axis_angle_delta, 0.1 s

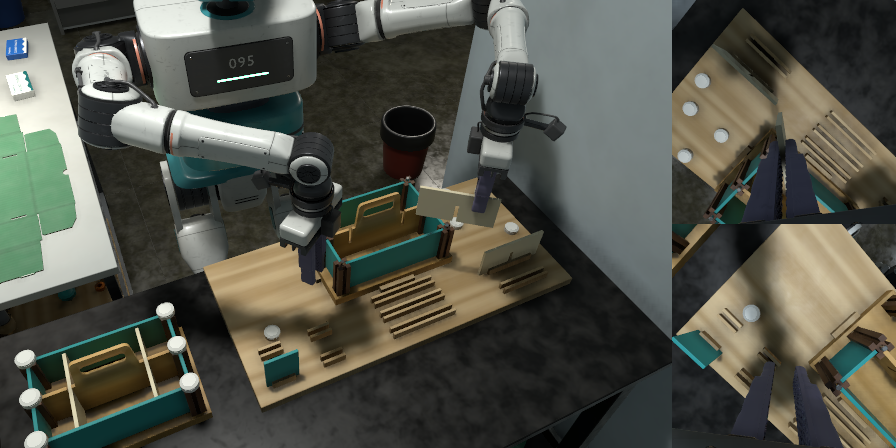R 493 24 172, 0 0 -100, -68 73 0, 22. L 486 353 231, 0 0 -100, 84 -55 0, 5. Base. Camera 1124 -184 986, -64 25 -72, 34 94 2

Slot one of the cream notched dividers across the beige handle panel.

right position: 1.8 -1.5 -0.4; rotation: -0.02 -0.05 1.00 9.0
left position: -1.3 -3.7 1.5; rotation: 0.00 0.00 -1.00 9.5; gripper: 0.0
base: 0.0 0.0 0.0
